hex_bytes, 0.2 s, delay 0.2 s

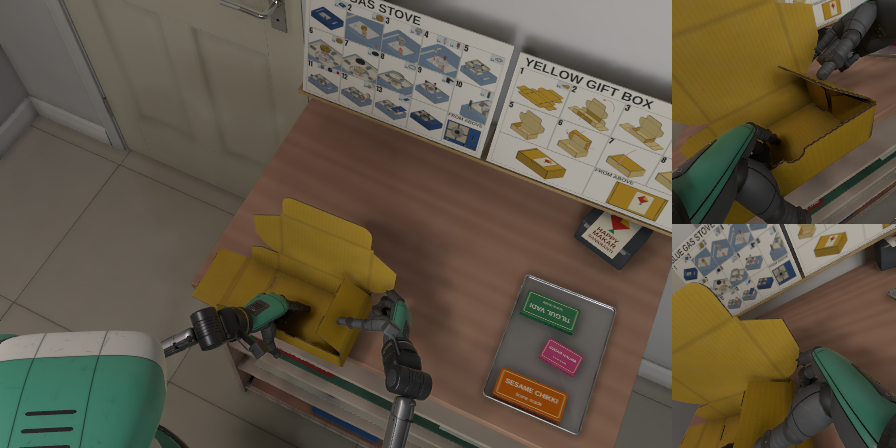R 32 1345 588, -71 45 54, 65 15 74, 73, tips 18 -11 123, 13 110 122, 6 44 74, -10 40 66, -22 39 60. L -113 1431 565, 34 93 -9, -56 13 -82, 66, tips 17 7 123, 14 -104 124, 6 -44 75, -10 -40 66, -22 -39 59. Base. Camera 1437, -1 87 49, 100 2 0

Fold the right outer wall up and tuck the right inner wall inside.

7887B38487F28A17433F17EC7F47F38027F480E800800800800800800800800800800800800800800800796800800800800800800800800800800800800800800800800800800
